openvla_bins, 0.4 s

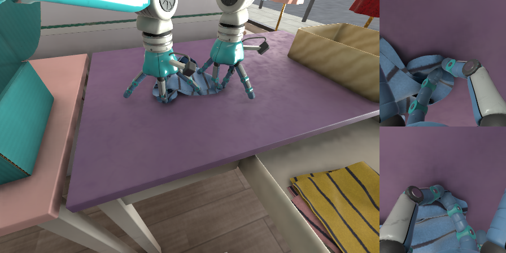R 93 -120 480, -1 71 70, -74 47 -48, 0, tips 0 -7 123, 96 0 108, 0 6 122, -92 0 112. L -67 -78 436, -1 71 71, 7 71 -70, 4, tips 0 8 123, 96 0 109, 0 -10 123, -96 0 109. Base. Head -12 45. Camera 1066, 0 -71 -71

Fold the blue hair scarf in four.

128 128 128 128 128 128 0 128 131 128 128 128 128 128 125 130 128 128 128 128 128 128 128 128 128 0 128 122 128 128 128 128 128 133 129 128 128 128 128 128 128 128 128
